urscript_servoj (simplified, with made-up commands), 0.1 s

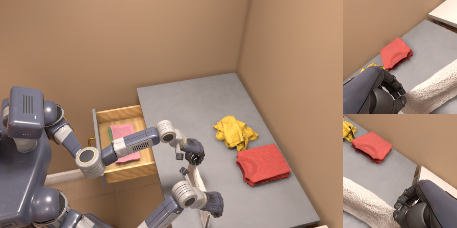R joints 33 72 -41 74 45 -91 19, 637 -252 983, 0 11 -99, 100 0 0, 0, tips 17 45 122, 20 61 126, 4 58 124, -13 54 122, -27 56 109. L joints -56 97 82 59 -87 -64 -3, 639 -40 983, 0 -5 -100, -100 0 0, 0, tips 16 -45 122, 20 -60 126, 3 -59 125, -13 -53 122, -28 -56 109. Torso joints 481. Base. Camera 342 -835 2180, 17 66 -73, 97 -24 0
right: servoj([0.5843, 1.2630, -0.7094, 1.2940, 0.7837, -1.5807, 0.3252])
right: rq_move(255)
right: set_thumb([0.017, 0.045, 0.122])
right: set_index([0.020, 0.061, 0.126])
right: set_middle([0.004, 0.058, 0.124])
right: set_ring([-0.013, 0.054, 0.122])
right: set_little([-0.027, 0.056, 0.109])
left: servoj([-0.9855, 1.6957, 1.4274, 1.0302, -1.5173, -1.1129, -0.0538])
left: rq_move(255)
left: set_thumb([0.016, -0.045, 0.122])
left: set_index([0.020, -0.060, 0.126])
left: set_middle([0.003, -0.059, 0.125])
left: set_ring([-0.013, -0.053, 0.122])
left: set_little([-0.028, -0.056, 0.109])
set_torso([0.481])
set_base([0.000, 0.000, 0.0000])

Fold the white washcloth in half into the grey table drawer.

right: set_thumb([0.019, 0.066, 0.110])
right: set_index([0.020, 0.042, 0.118])
right: set_middle([0.004, 0.051, 0.121])
left: set_thumb([0.019, -0.067, 0.111])
left: set_index([0.020, -0.042, 0.118])
left: set_middle([0.004, -0.050, 0.121])
left: set_ring([-0.013, -0.054, 0.122])
set_base([0.000, 0.000, -0.0002])
